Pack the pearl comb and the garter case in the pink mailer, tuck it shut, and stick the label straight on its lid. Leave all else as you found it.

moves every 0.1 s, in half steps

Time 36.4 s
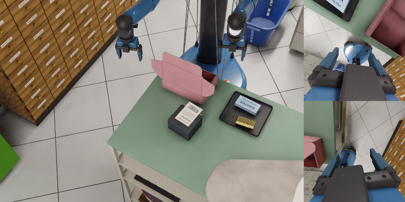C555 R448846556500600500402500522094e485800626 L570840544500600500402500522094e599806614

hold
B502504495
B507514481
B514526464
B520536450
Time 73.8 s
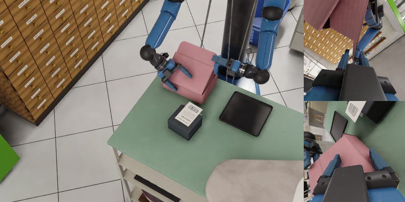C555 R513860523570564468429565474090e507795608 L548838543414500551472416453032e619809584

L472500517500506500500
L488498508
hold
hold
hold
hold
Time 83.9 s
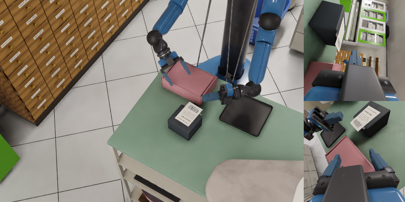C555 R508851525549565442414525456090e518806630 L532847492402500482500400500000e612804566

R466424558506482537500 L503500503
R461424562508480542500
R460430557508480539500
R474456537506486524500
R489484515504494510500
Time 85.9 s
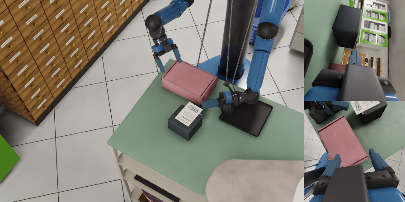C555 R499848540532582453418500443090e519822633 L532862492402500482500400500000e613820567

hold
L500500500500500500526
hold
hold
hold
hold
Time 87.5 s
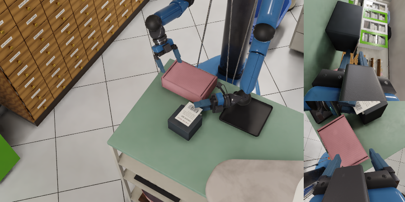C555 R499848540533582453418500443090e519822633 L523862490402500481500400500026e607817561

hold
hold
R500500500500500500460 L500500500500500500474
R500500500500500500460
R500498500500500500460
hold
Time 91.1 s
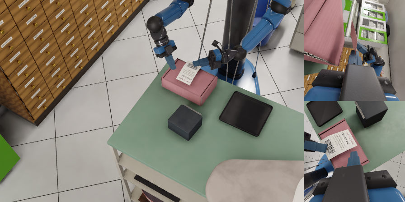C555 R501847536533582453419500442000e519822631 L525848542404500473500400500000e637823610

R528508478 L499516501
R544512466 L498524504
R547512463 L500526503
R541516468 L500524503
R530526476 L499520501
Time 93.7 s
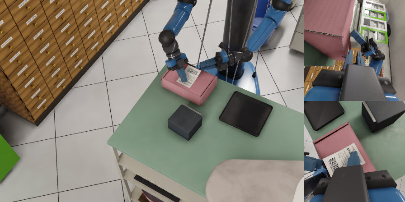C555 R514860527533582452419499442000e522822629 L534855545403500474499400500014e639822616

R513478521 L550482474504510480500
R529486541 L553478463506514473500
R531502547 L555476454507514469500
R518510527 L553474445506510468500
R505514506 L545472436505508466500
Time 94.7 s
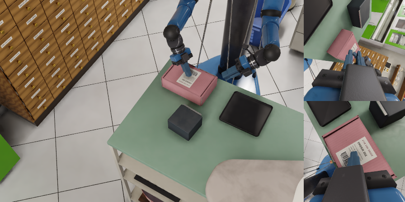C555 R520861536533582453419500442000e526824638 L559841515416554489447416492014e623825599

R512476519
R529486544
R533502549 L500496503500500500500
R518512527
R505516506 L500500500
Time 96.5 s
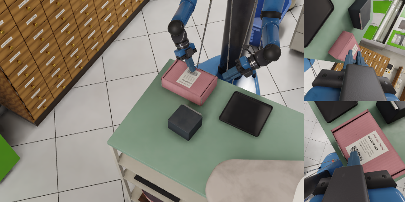C555 R525861543533582453419500442000e529825647 L559840514418555489445417493014e623825597

R497452503501502499540 L499500499500500500540
R482440510497506500540 L500500500500500500540
R465446524495512497540 L501498501500500500540
R441456539490522495540 L501498501500500500540
R420464555486530494540 L500498503500500500540
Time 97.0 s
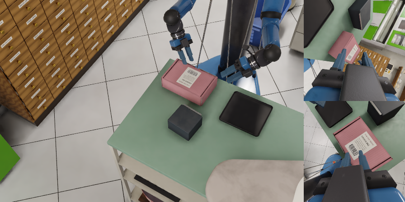C555 R518848548530579447413499450035e530825650 L559841514417555489445417492057e623825597

R410466562483532493540 L499500501500500500537
R409468563483534493540
R409468563485534495530
R415470558486532494500
R447482534492520497500
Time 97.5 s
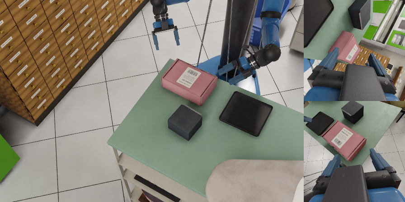C555 R493839566516568429402500479094e538825660 L559841514417555489445417492094e623825597

R482494510
hold
hold
hold
hold
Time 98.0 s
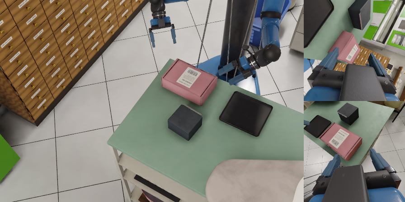C555 R491838567513568428402500482094e539824660 L559841514417555489445417492094e623825597

hold
hold
hold
hold
hold
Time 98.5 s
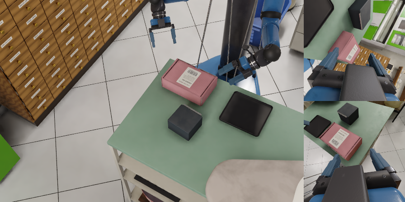C555 R491838567513568428402500482094e539824660 L559841514417555489445417492094e623825597

done
